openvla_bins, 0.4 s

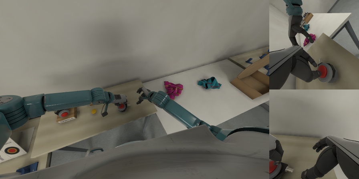R 26 55 642, -50 48 72, 8 -80 59, 76, tips 15 1 124, 22 92 125, 4 92 125. L -91 103 633, -5 48 88, -91 34 -24, 6, tips 15 -32 124, 16 -63 125, 6 -44 71. Base. Camera 652, 0 -59 -80

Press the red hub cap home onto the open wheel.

128 128 128 128 128 128 203 128 128 128 128 128 128 128 128 128 129 104 91 128 128 128 65 128 131 128 128 125 128 128 128 130 128 128 128
